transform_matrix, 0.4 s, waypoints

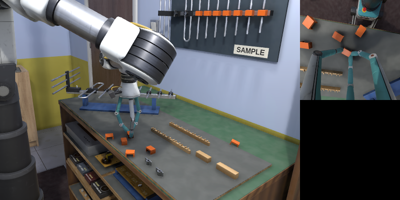R 399 -158 27, 0 0 -100, 38 92 0, 18, tips 0 -32 201, 5 5 199, -5 5 199. Base. Camera -85 -903 453, 59 75 -32, 79 -61 2
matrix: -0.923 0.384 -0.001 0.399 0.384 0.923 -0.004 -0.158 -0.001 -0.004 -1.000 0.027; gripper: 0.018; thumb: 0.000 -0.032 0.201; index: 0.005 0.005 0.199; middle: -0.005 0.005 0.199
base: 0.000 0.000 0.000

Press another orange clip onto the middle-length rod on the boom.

matrix: -0.927 0.376 -0.001 0.400 0.376 0.927 -0.003 -0.156 0.000 -0.003 -1.000 0.044; gripper: 0.016; thumb: 0.000 -0.008 0.195; index: -0.008 -0.016 0.189; middle: 0.008 -0.016 0.190
